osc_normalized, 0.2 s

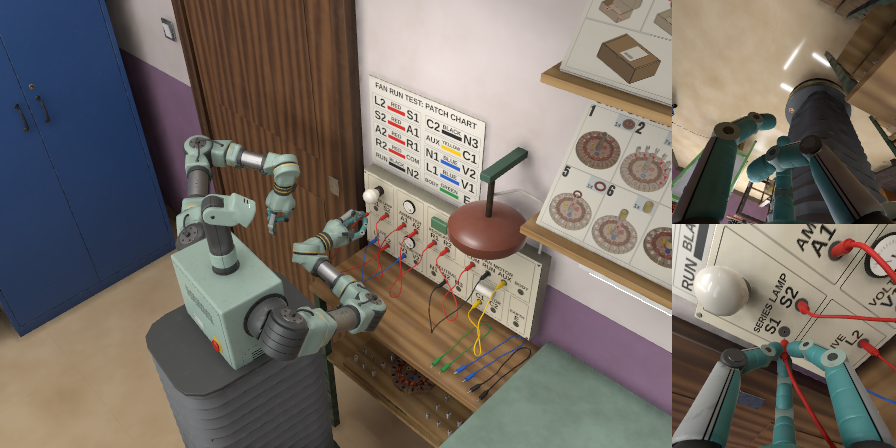R 569 165 221, 99 10 0, 0 -1 -100, 6, tips 0 -10 146, 10 6 146, -9 6 146. L 357 350 180, -22 11 -97, 84 -48 -24, 28, tips 0 -28 102, 17 -9 147, -17 -10 147. Base. Camera -417 -1179 1551, 43 65 -63, 80 -60 -7

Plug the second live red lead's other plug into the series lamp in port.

[0.000, 0.000, 0.000, 0.000, 0.000, 0.000, 0.96, 0.000, 0.000, 0.000, 0.000, 0.000, 0.000, 0.000, 0.000, 0.000, 0.000, 0.002, 0.001, 0.000, 0.000, 0.000, 0.60, 0.000, 0.000, 0.000, 0.000, 0.000, 0.000, 0.000, 0.000, 0.000, 0.000, 0.000, 0.000]
